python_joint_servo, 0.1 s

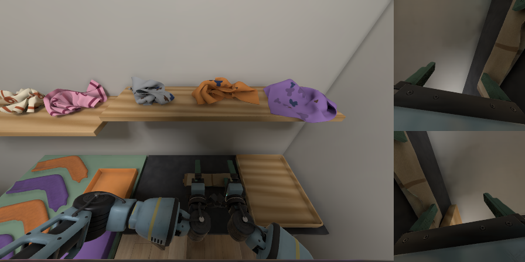R joints 26 28 -53 112 -58 -57 -7, 481 -140 87, 99 -1 -14, 14 -1 99, 110. L joints 67 12 -103 97 -37 -94 12, 481 -2 89, 99 1 -13, -13 2 -99, 110. Torso joints 458. Base. Head 0 42. Camera 166 0 621, 74 0 -67, 0 -100 0
right.servo_j([0.448, 0.490, -0.922, 1.952, -1.014, -0.994, -0.123])
right.gripper.move(0.110)
left.servo_j([1.167, 0.209, -1.793, 1.695, -0.653, -1.642, 0.210])
left.gripper.move(0.110)
torso.move(0.458)
base.move(0.000, 0.000, 0.000)
head.move(0.001, 0.733)

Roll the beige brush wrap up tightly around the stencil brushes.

right.servo_j([0.448, 0.489, -0.922, 1.949, -1.017, -0.993, -0.121])
left.servo_j([1.164, 0.208, -1.794, 1.690, -0.655, -1.640, 0.213])
